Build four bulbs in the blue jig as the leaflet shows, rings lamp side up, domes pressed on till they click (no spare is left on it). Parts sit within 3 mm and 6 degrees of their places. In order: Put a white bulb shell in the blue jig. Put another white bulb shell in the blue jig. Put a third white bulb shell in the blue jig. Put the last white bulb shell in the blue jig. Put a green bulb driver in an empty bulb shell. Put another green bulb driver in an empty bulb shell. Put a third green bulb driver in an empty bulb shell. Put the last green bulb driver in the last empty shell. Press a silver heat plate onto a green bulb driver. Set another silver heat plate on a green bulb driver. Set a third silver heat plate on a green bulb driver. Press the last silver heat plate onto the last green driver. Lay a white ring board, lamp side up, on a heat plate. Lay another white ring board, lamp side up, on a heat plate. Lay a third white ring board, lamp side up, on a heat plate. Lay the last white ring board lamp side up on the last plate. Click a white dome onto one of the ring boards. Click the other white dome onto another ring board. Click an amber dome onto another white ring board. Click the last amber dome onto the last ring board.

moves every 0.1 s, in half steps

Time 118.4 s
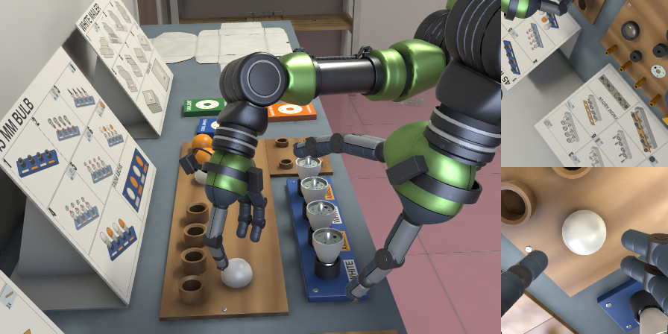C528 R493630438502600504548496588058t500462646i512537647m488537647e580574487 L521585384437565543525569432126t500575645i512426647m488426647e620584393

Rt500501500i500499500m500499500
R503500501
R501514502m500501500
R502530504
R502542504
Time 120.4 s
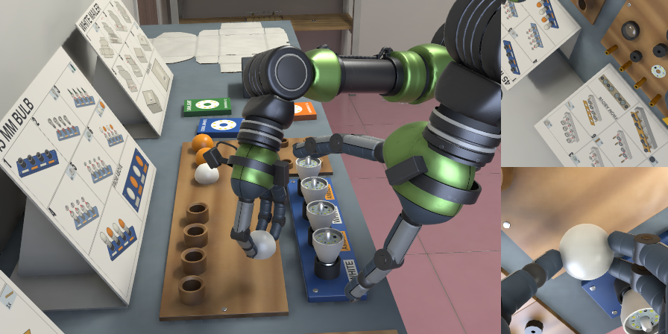C528 R502628439502600504547496588033t500475644i512526646m488525646e589578490 L520585384437565543525569432126t500575645i512426647m488426647e620584393

R612426509502496499500
R607438509501496497500
R589462507501496497500
R565486505
R538500504
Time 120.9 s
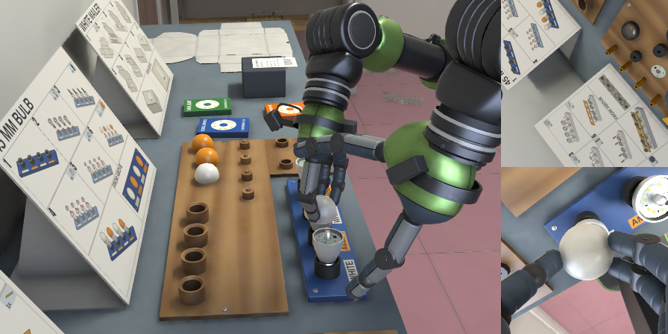C528 R525615441502600504544496590033t500475644i512526646m488525646e604582495 L521585384437565543525569432126t500575645i512426647m488426647e620584393

R519502502
hold
hold
hold
R502518499
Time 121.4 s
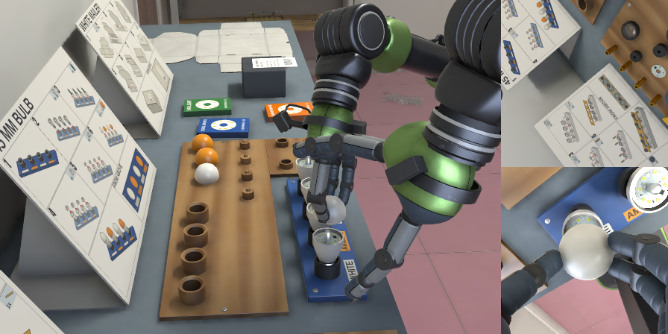C528 R527615441502600504544495590033t500475644i512526646m488525646e605583496 L521585384437565543525569432126t500575645i512426647m488426647e620584393

R502536499
R502546499
R500540500
R500526500
R501516502
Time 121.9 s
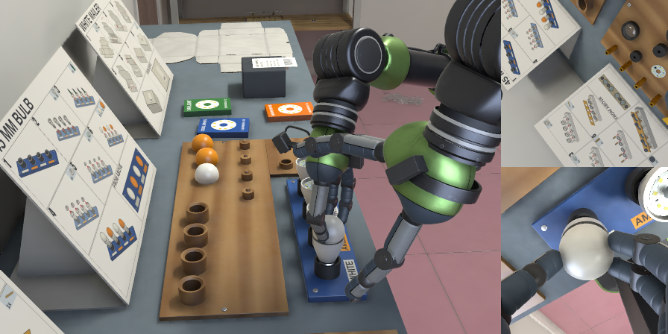C528 R527623441503600504544495590033t500475644i512526646m488525646e607583497 L521585384437565543525569432126t500575645i512426647m488426647e620584393

R501514502
R504518503
R504524503
R506530504
R504530504
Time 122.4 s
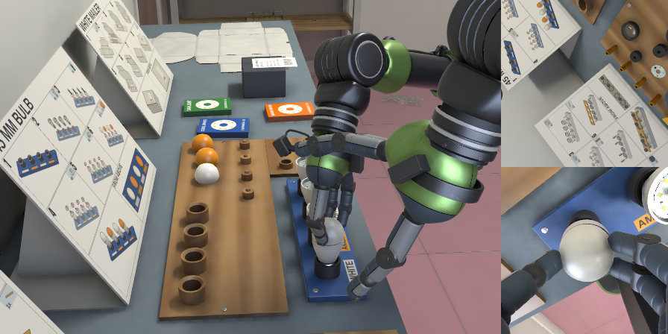C528 R527625441502600504544496590033t500475644i512526646m488525646e607583497 L521585384437565543525569432126t500575645i512426647m488426647e620584393

R504530504
hold
hold
hold
R504518503
R504510503t500514496i500487498m500487498
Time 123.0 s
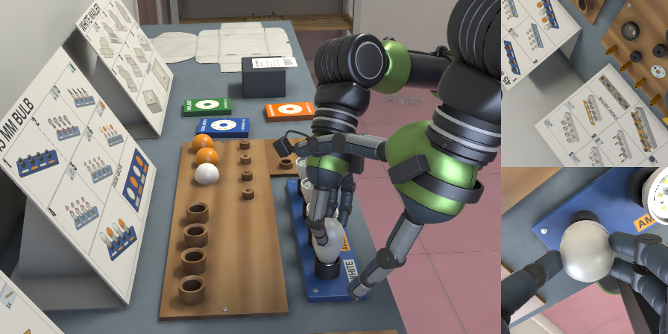C528 R527625441502600504544496590033t500476644i512526645m488525645e607583497 L521585384437565543525569432126t500575645i512426647m488426647e620584393

R504506503t500505499i500496500m500496500
R501504502t500499500i500501500m500501500
R503504501t500498500i500502500m500502500
Rt500497500i500502500m500503500
R504502503t500496500i500503500m500503500
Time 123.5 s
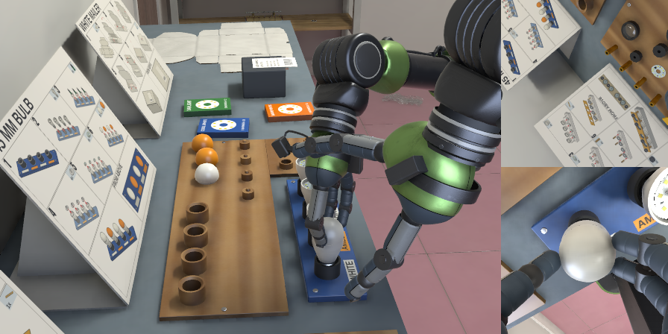C528 R527625441502600504544495590040t500472644i512530646m488529646e607583497 L520585384437565543525569432126t500575645i512426647m488426647e620584393

R504496503t500493501i500505500m500505500
R503472501t500492502i500506501m500505501
R499450507m500505501
R477450538500504500500t500496501
R453468575500508500500m500502500
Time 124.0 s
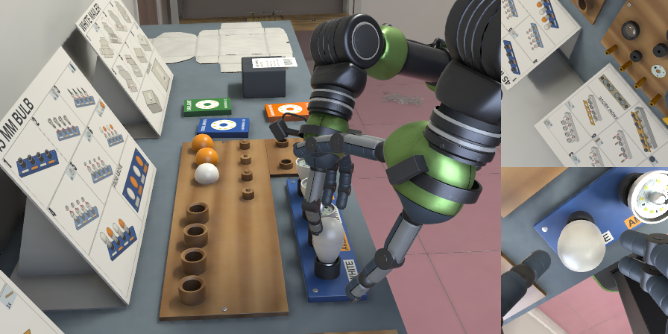C528 R525618444502600504545495589054t500464646i512536647m488535647e606583497 L521585384437565543525569432126t500575645i512426647m488426647e620584393

R434490605500512500500
R427504617500512500500
R426510620500512500500
R425512618501512502500
R425514618501514502500
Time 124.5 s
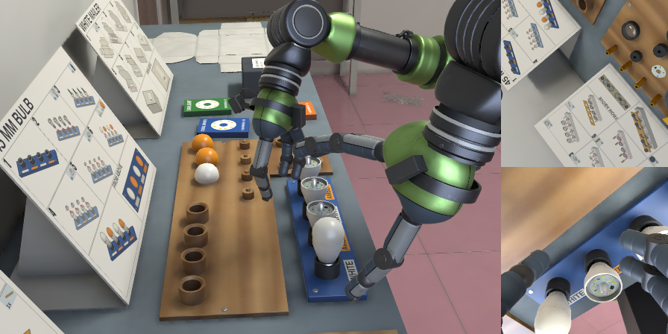C528 R508619469503600503553496585055t500463646i512536647m488536647e600582499 L521585384437565543525569432126t500575645i512426647m488426647e620584393

R428518619501514502500
R428518619501514502500
R427520617501512502500
R425520618500512500500
R427522617500514500500
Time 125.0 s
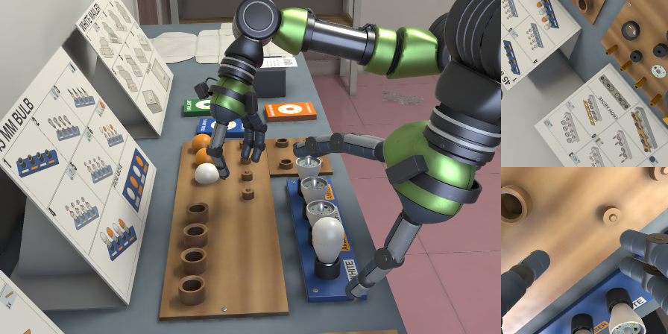C528 R492624494503600503561496579055t500463646i512536647m488536647e588579504 L521585384437565543525569432126t500575645i512426647m488426647e620584393

R427522617503514501500
R429524614503514501500
R438524596501512502500
R454524574501510502500
R475516544501506502500
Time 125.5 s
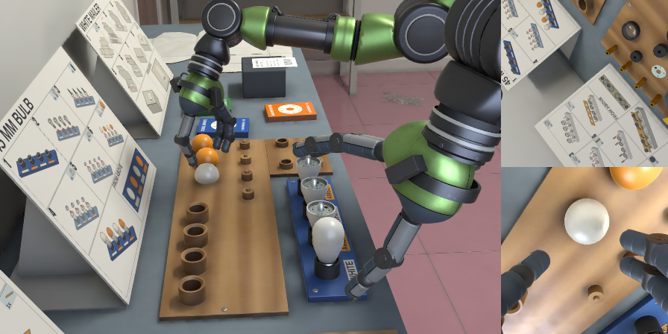C528 R478630516503600503568496573055t500463646i512536647m488536647e574572511 L520585384437565543525569432126t500575645i512426647m488426647e620584393

hold
R500500504
hold
hold
R502516499
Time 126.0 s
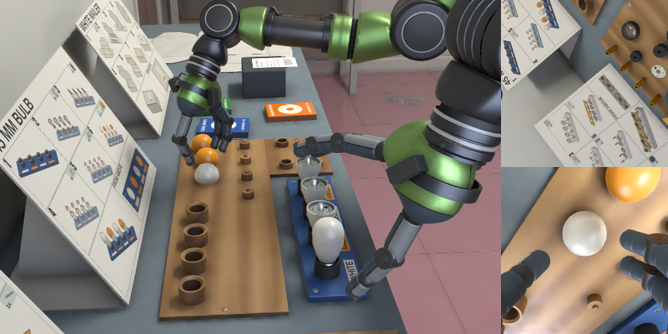C528 R477630517503600503569496573055t500463646i512536647m488536647e573572512 L521585384437565543525569432126t500575645i512426647m488426647e620584393

R503532501
R503544501
R503542501t500501500i500499500
R502534499t500506499i500495499m500496499
R502522499t500504500i500496500m500497500
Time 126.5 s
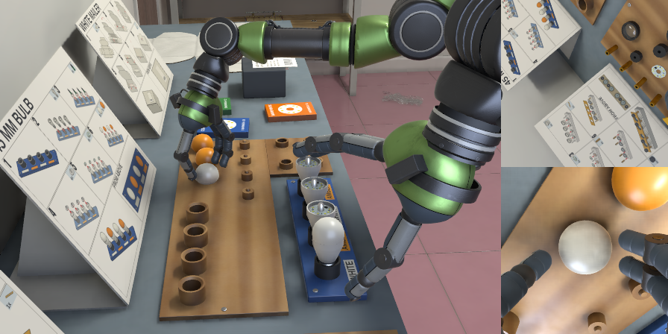C528 R477639517503600503569496573050t500466645i512533646m488534646e572571512 L521585384437565543525569432126t500575645i512426647m488426647e620584393

R500512500t500505500i500495500m500495500
Rt500505500i500495500m500496500
R503502501t500505500i500495500m500495500
Rt500505500i500495500m500496500
Rt500505500i500495500m500496500
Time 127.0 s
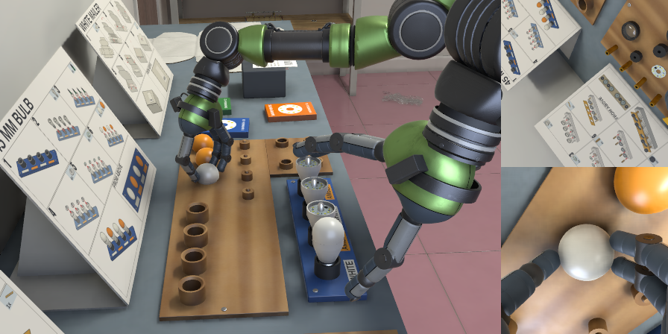C528 R477640517503600503569496573039t500472645i512528647m488529646e572571512 L521585384437565543525569432126t500575645i512426647m488426647e620584393

R504496498t500499500i500500501m500496500
R512482492t500502500i500499500m500499500
R524466481500496500500t500510497i500493498m500494499
R551452463500494500500t500518494i500487496m500489497
R575444445500492500500t500516495
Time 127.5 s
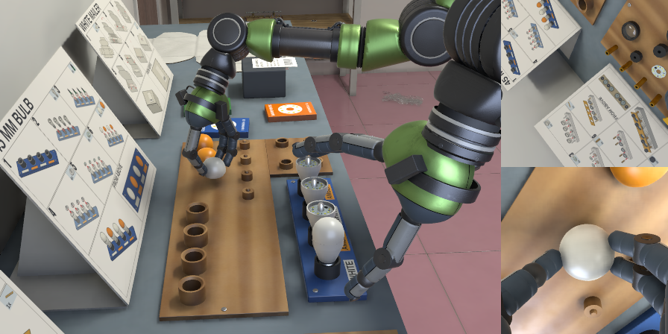C528 R482634513503600503567496574034t500475645i512526647m488527646e576574511 L520585384437565543525569432126t500575645i512426647m488426647e620584393

R593442431500492500500i500487496m500488496
R599442426500492500500t500516495i500485496m500486496
R601444425499494498500t500518494i500484496m500485496
R599446426499494498500t500519493i500483495m500484496
R601448425499492498500t500520493
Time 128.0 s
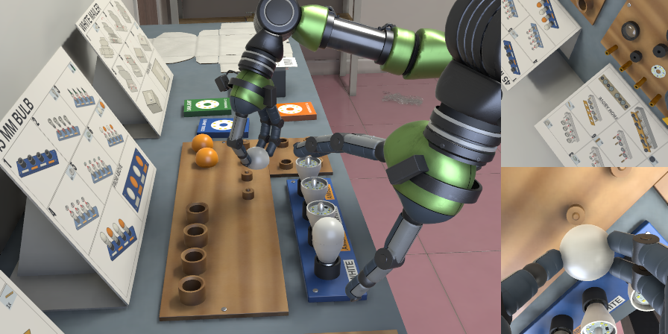C528 R503622497502600503563496578033t500476644i512526646m488526646e596581505 L521585384437565543525569432126t500575645i512426647m488426647e620584393

R601450425499492498500
R599456426499492498500
R595464430499492498500
R577482444499492498500
R556498461
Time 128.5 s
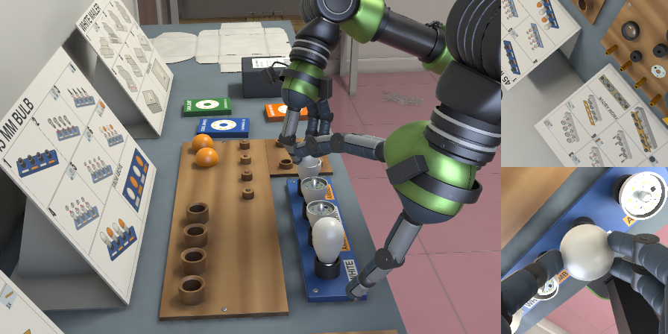C528 R523615483502600504558496581033t500476644i512526646m488526646e613584503 L521585384437565543525569432126t500575645i512426647m488426647e620584393

R531506478
R515504490500498500500
hold
hold
hold
R501518502
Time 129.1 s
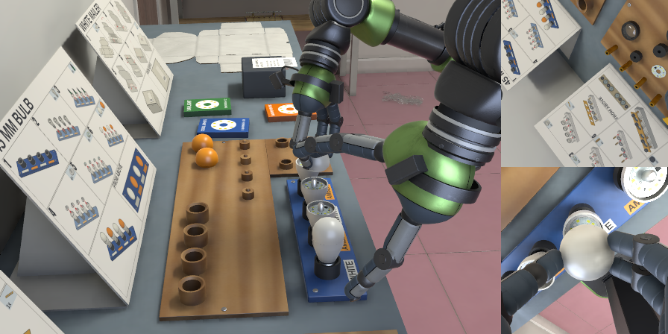C528 R525615481502600504557495582033t500476644i512526646m488526646e616584503 L520585384437565543525569432126t500575645i512426647m488426647e620584393

R500536500
R500544500
R502538499
R503526501
R503518501
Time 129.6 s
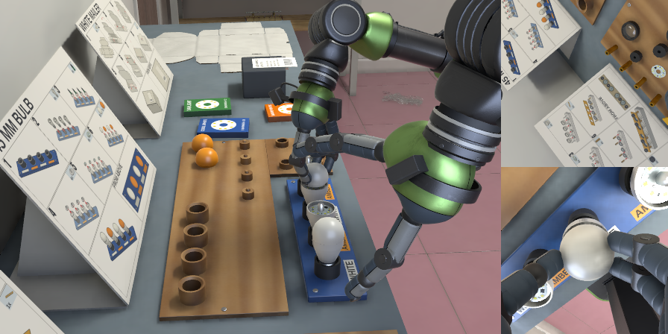C528 R525623481503600504557495582033t500476644i512526646m488526646e618584504 L521585384437565543525569432126t500575645i512426647m488426647e620584393

R503516501
R503520501t500519493m500483495
R505524502
R505530502
R505530502t500520493m500484496
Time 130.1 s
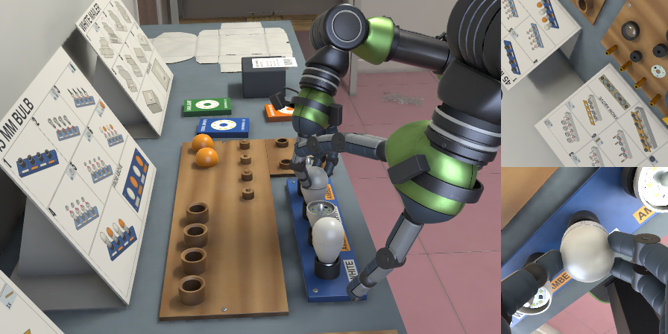C528 R525625481502600504557496582033t500476644i512526646m488526646e618584504 L521585384437565543525569432126t500575645i512426647m488426647e620584393

hold
hold
R504518503
R503508501t500514495i500487497m500488497
R501504502t500505499i500495500m500496500
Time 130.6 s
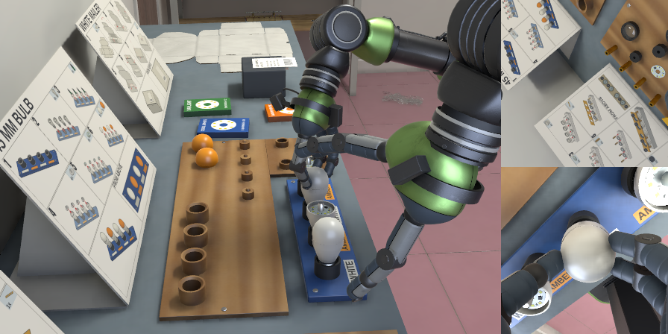C528 R525625481502600504557496582033t500477644i512526646m488527646e618584504 L521585384437565543525569432126t500575645i512426647m488426647e620584393

R501504502t500499500i500501500m500501500
R503504501t500498500i500502500m500502500
Rt500497500i500503500m500503500
R504502500t500496500i500504500m500504500
R503496501t500492501i500506500m500506500
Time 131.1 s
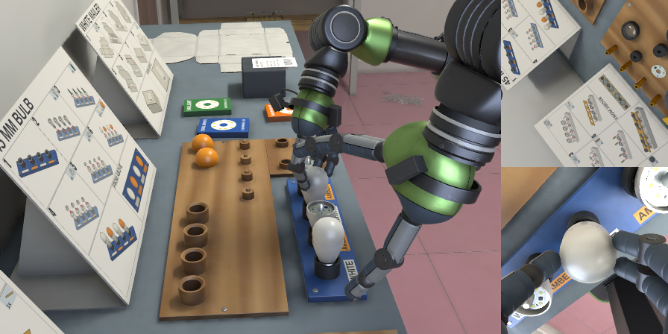C528 R525625481502600504557495582041t500472644i512530646m488531646e618584504 L521585384437565543525569432126t500575645i512426647m488426647e620584393

R503472501t500491502m500506501
R496452506i500504501m500504501
R476456537500504500500
R450476570500508500500t500498500
R428496598500510500500
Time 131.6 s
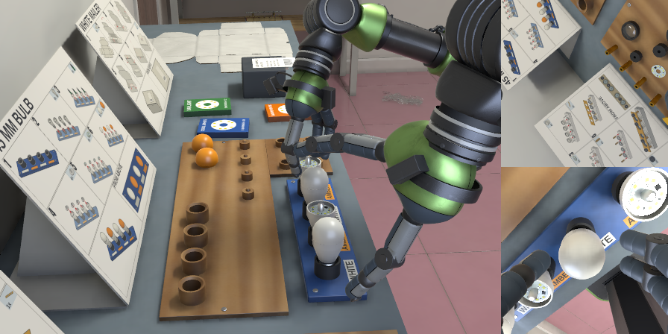C528 R522619486502600504559496581055t500464646i512536647m488536647e614584503 L521585384437565543525569432126t500575645i512426647m488426647e620584393

R420508609500510500500
R419512615500510500500
R419514615500510500500
R420514614500512500500
R420514614501512502500
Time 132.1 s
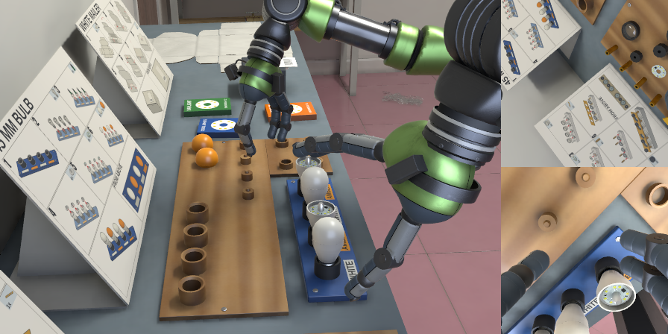C528 R503621510503600503565496576056t500463646i512536647m488536647e597581507 L521585384437565543525569432126t500575645i512426647m488426647e620584393

R420516612503512501500
R420516612503510501500
R420518612501510502500
R420518612501510502500
R422520608501510502500
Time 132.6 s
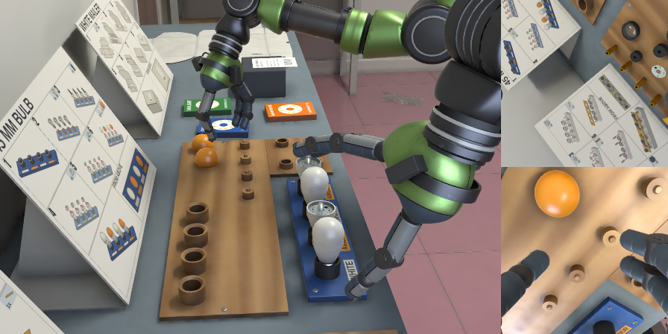C528 R485626535504600502571496570056t500463646i512536647m488536647e578573518 L521585384437565543525569432126t500575645i512426647m488426647e620584393

R428520601501510502500
R443520582501510502500
R458518559501508502500
R478512531503506501500
R491504513
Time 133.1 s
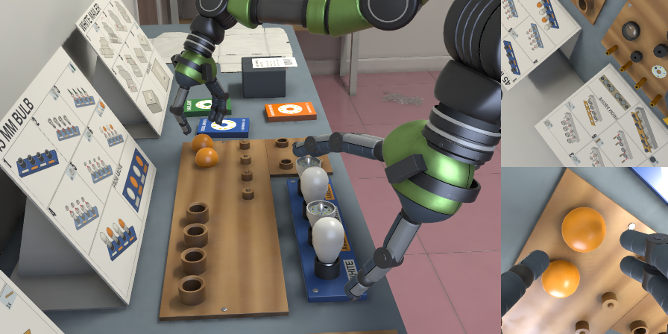C528 R473630551504600502575496566056t500463646i512536647m488536647e563562528 L520585384437565543525569432126t500575645i512426647m488426647e620584393

hold
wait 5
R501498497
hold
hold
hold
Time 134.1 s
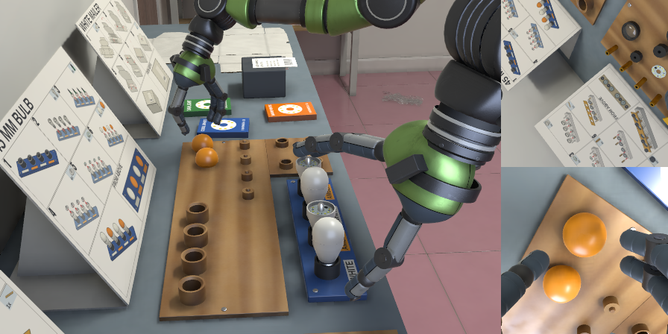C528 R472630552503600503576495565056t500463646i512536647m488536647e563562528 L521585384437565543525569432126t500575645i512426647m488426647e620584393

R504512500
R506528499
R506542499
R504542498t500503500i500497500m500497500
R502534499t500506499i500495499m500496499
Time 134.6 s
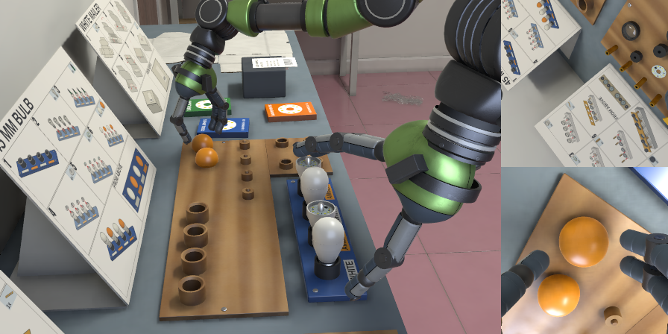C528 R473636551504600503576495565056t500463646i512536647m488536647e562561528 L521585384437565543525569432126t500575645i512426647m488426647e620584393

R502522499498500501500t500503500i500497500m500497500
R502510499t500505500i500495500m500495500
R502504499t500504500i500495500
Rt500505500i500495500m500495500
Rt500505500i500495500m500495500
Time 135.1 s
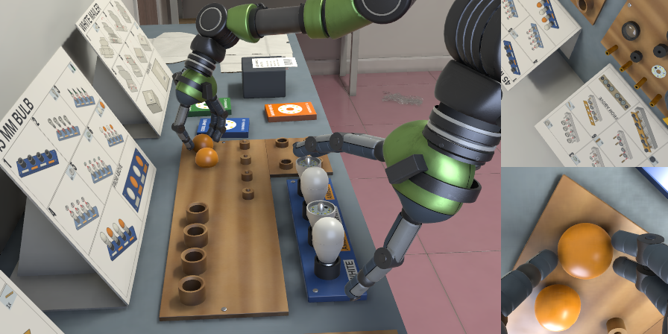C528 R473640552503600502576496565041t500470645i512528647m488529646e561560529 L521585384437565543525569432126t500575645i512426647m488426647e620584393

Rt500505500i500495500m500495500
R504496498t500499500i500499500m500495500
R506478495500498500500t500499500m500499500
R515456486500496500500t500509498i500493499m500495499
R536436464500494500500t500518494i500487496m500490497
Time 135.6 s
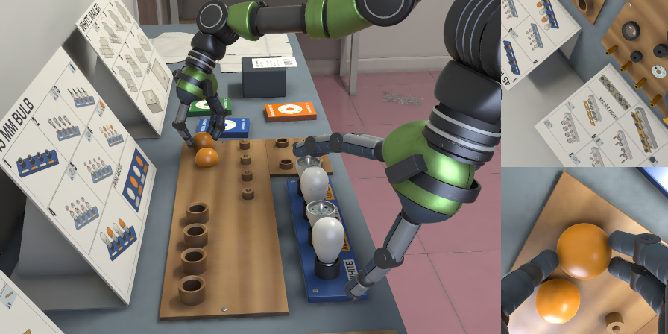C528 R473637551503600502575496566037t500472645i512526647m488525647e563562528 L520585384437565543525569432126t500575645i512426647m488426647e620584393

R563428442500494500500t500524491i500483494m500485495
R582432423500494500500t500521492i500483494m500484495
R591438414500494500500i500482495m500483495
R595446408500492500500t500519494
R595452408499492498500
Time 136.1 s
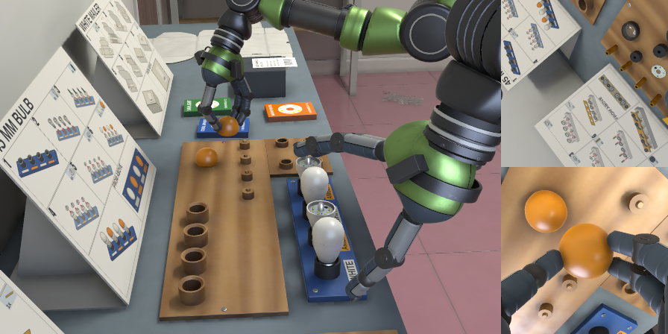C528 R489623536502600503572496569032t500476644i512526646m488525646e582575517 L521585384437565543525569432126t500575645i512426647m488426647e620584393

R596458405499492498500
R597462407499494498500
R600468405499494498500
R600472405499494498500
R597478407499492498500
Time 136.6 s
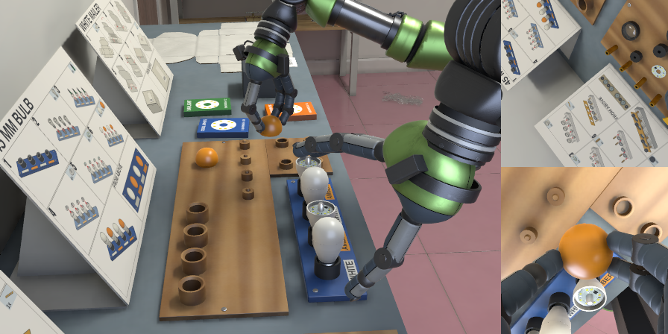C528 R510615515502600503569496573032t500475644i512525647m488524646e602582508 L521585384437565543525569432126t500575645i512426647m488426647e620584393

R590486412499492498500
R572498430499494498500
R554510451499494498500
R530512474
hold
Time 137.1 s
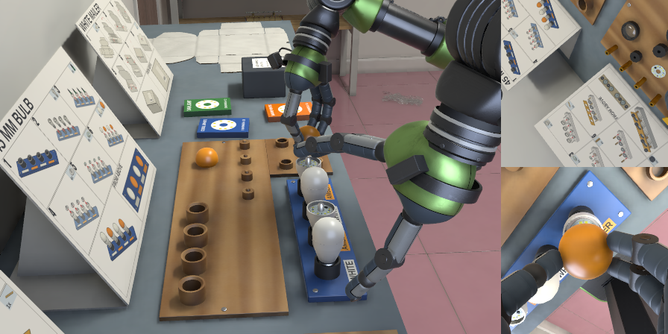C528 R525615501503600503565495576032t500475644i512525647m488524646e616584504 L521585384437565543525569432126t500575645i512426647m488426647e620584393

hold
R502500499
R502498499
R502500499
R502516499
R500534500
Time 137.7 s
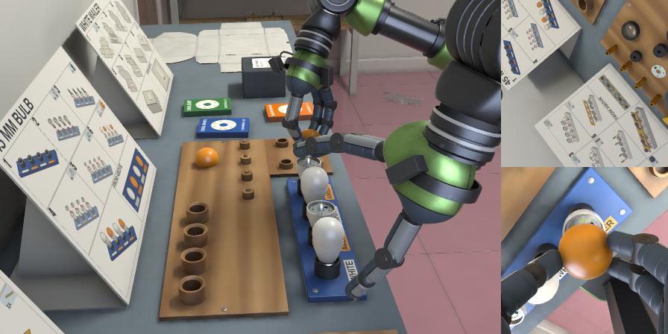C528 R525617501503600503565496576032t500475644i512525647m488524646e617584504 L521585384437565543525569432126t500575645i512426647m488426647e620584393

R500544500
R501538502
R503526501
R503516501
R504516498
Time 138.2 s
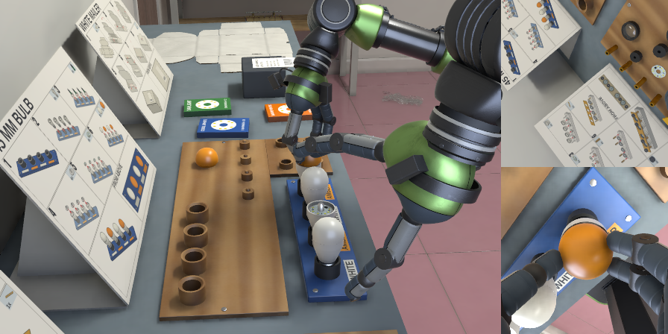C528 R525624501503600503565495576032t500475644i512525647m488524646e618584504 L521585384437565543525569432126t500575645i512426647m488426647e620584393

R504520500
R504524500
R504530500
hold
hold
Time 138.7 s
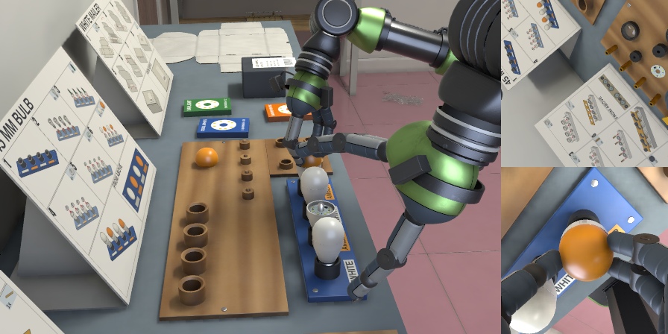C528 R525625501502600504565496576032t500475644i512525646m488524646e619584504 L521585384437565543525569432126t500575645i512426647m488426647e620584393

hold
R504516503
R503508501t500515495i500487497m500488497
R501504502t500505498i500496499m500496499
R501502502t500499500i500501500m500501500
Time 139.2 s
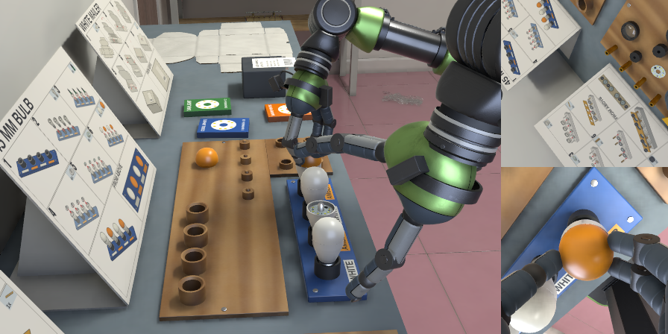C528 R524624501503600503565495576034t500475644i512526646m488525646e619584504 L521585384437565543525569432126t500575645i512426647m488426647e620584393

Rt500498500i500502500m500502500
Rt500497500i500503500m500503500
R504500500t500496500i500503500m500504500
R504496500t500492501i500506501m500507501
R502474499t500493501i500506500
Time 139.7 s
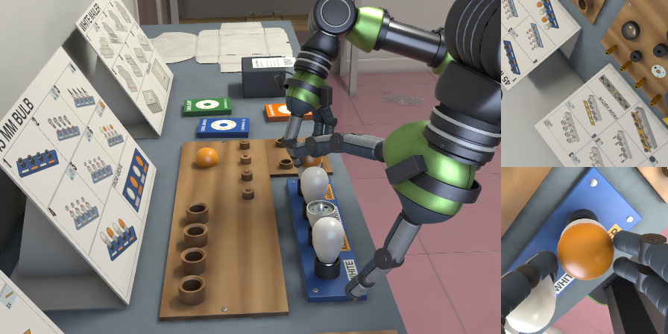C528 R525624501503600503565495576046t500468645i512532647m488532646e619584504 L521585384437565543525569432126t500575645i512426647m488426647e620584393

R496456504i500505500
R467458523500502500500t500496501i500503500m500503500
R437478545500504500500
R411498563500506500500m500502500
R398512573500506500500i500501500
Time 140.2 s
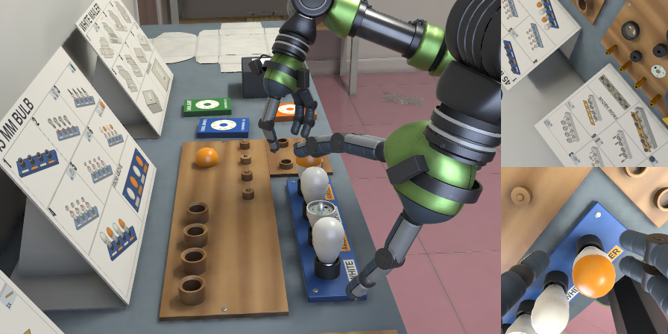C528 R513619508504600503566496575055t500463646i512535647m488535647e608583505 L521585384437565543525569432126t500575645i512426647m488426647e620584393

R394518578501508502500
R395522577501508502500
R396524574501506502500
R396524574501506502500
R400526572501506502500
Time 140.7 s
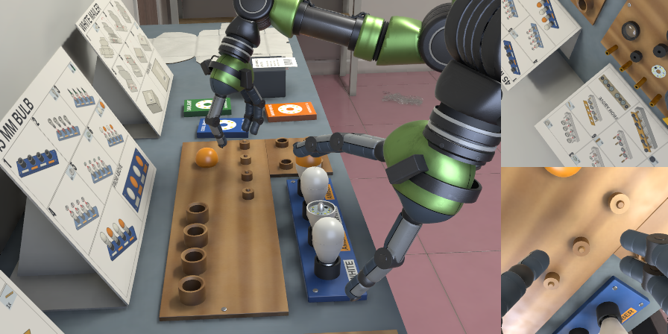C528 R490625525504600503570495571056t500463646i512536646m488536647e585578512 L521585384437565543525569432126t500575645i512426647m488426647e620584393

R406528567501506502500
R426528553501506502500
R447524538
R472514521501504502500
hold
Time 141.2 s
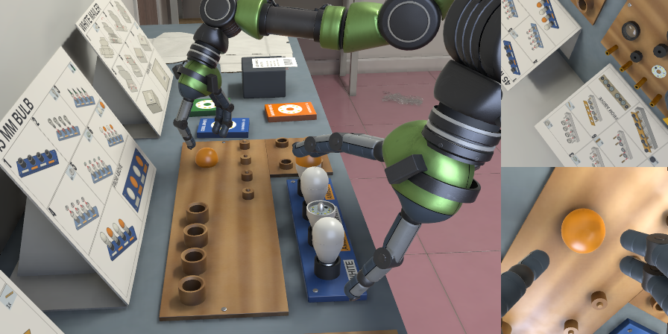C528 R476630534504600502573496569056t500463646i512536646m488536647e570569519 L520585384437565543525569432126t500575645i512426647m488426647e620584393

hold
hold
hold
R502516499
R500532500
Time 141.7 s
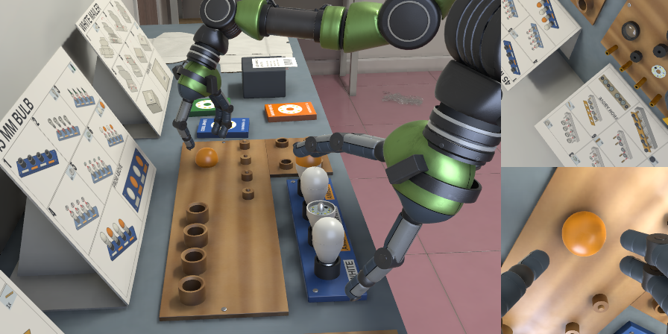C528 R476630535503600503573496568056t500463646i512536646m488536647e570569519 L521585384437565543525569432126t500575645i512426647m488426647e620584393

R502546499
R502544499t500503500i500497500m500497500
R502536499t500506499i500496500m500496500
R502522499t500503500i500497500m500497500
R502512499t500505500i500495500m500495500
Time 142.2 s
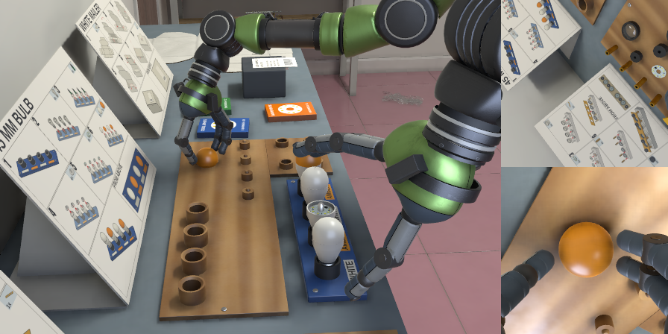C528 R476639535503600503573496568049t500467645i512533647m488533647e568568519 L521585384437565543525569432126t500575645i512426647m488426647e620584393

R503506501t500505500i500495500m500495500
Rt500505500i500495500m500495500
Rt500505500i500495500m500495500
Rt500505500i500495500m500495500
R503494496t500501500i500499500m500495500
R510480488500496500500t500505498i500496499m500496499
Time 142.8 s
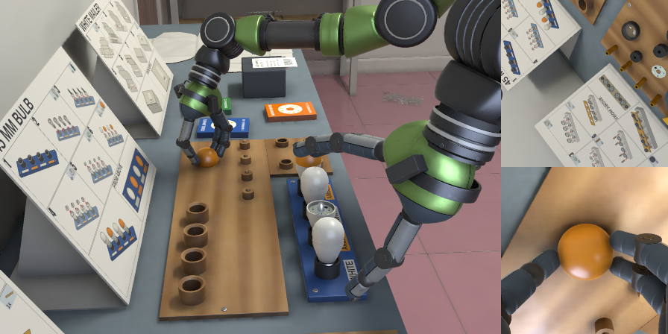C528 R476640535503600503573496568038t500472646i512528647m488527647e568568519 L521585384437565543525569432126t500575645i512426647m488426647e620584393

R520462472500494500500t500514495i500490497m500491497
R539450445500492500500t500522492i500484495m500485495
R557444418500490500500t500521492i500483495m500484495
R570444398500488500500t500520493m500483495
R575446391500488500500i500483495
